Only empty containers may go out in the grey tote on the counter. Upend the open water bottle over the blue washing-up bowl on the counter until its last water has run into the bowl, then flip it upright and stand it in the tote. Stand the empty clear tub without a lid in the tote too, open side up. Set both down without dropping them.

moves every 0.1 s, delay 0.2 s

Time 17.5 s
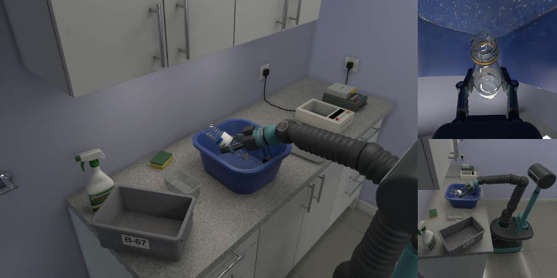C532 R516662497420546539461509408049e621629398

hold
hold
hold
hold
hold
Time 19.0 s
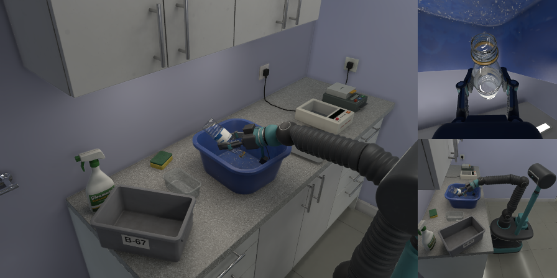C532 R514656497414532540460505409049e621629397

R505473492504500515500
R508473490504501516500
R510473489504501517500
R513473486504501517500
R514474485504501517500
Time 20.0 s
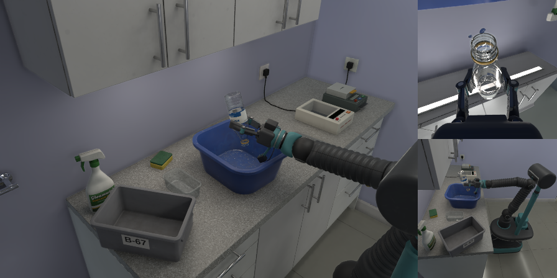C532 R524631486413477543456496410049e631633384

hold
hold
hold
hold
hold
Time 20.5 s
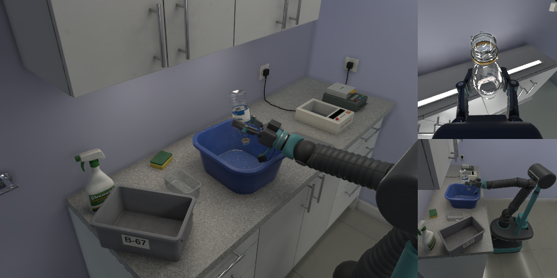C532 R525629485414472543457496410049e632633383

hold
hold
hold
hold
hold
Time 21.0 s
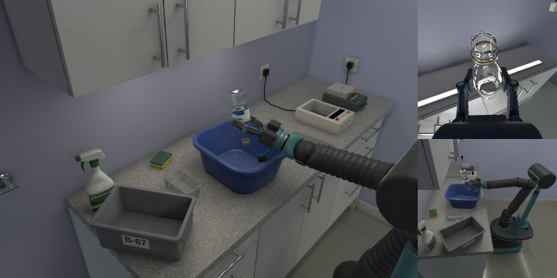C532 R525629485414472543457496410049e632633383

hold
hold
hold
hold
hold
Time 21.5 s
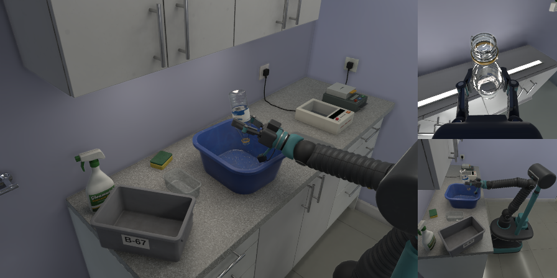C532 R525629485414472543457496410049e632633383

hold
hold
hold
hold
hold
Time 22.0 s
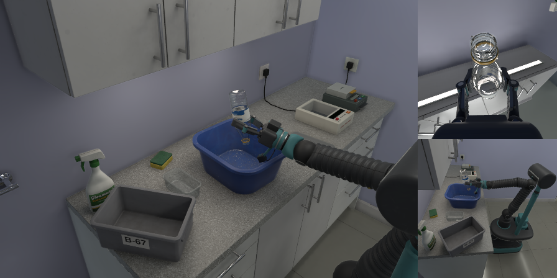C532 R525629485414472543457496410049e632633383

hold
hold
hold
hold
hold
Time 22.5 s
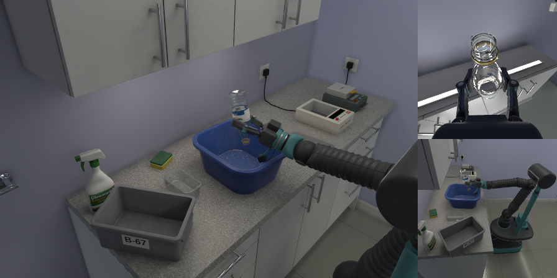C532 R525629485414472543457496410049e632633383

hold
hold
hold
hold
hold
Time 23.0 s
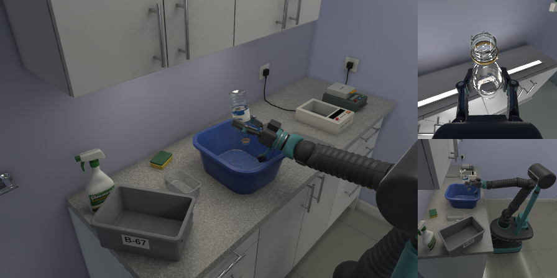C532 R525629485414472543457496410049e632633383

hold
hold
hold
hold
hold
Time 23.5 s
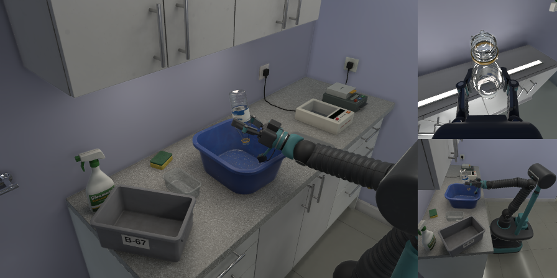C532 R525629485414472543457496410049e632633383

hold
hold
hold
hold
hold
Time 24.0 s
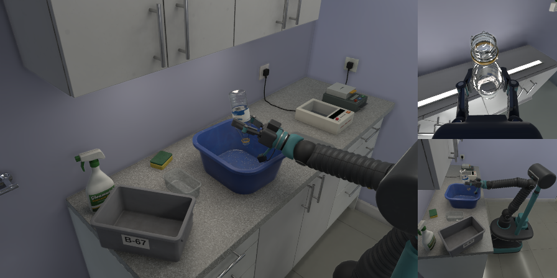C532 R525629485414472543457496410049e632633383

hold
hold
R499500499501500498500
R498500498504500496500
R496500497507500493500
